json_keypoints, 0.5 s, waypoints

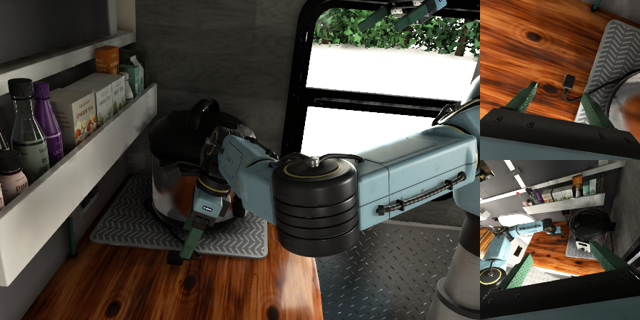R 307 82 514, 29 79 -54, 90 -41 -11, 110. L 393 503 96, 20 27 -94, 78 -63 -1, 86. Camera -148 897 563, 66 -64 -40, -67 -74 8
{"right": {"points": [271.4, -12.0, 579.5, 248.0, 109.3, 521.5, 365.4, 55.3, 506.9]}, "left": {"points": [369.2, 470.5, 209.2, 434.6, 469.7, 95.5, 351.9, 536.1, 96.9]}}

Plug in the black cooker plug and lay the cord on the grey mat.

{"right": {"points": [271.9, -12.0, 579.4, 248.4, 109.3, 521.3, 365.8, 55.4, 506.8]}, "left": {"points": [399.2, 477.5, 159.5, 450.5, 484.2, 46.3, 403.7, 530.7, 47.1]}}
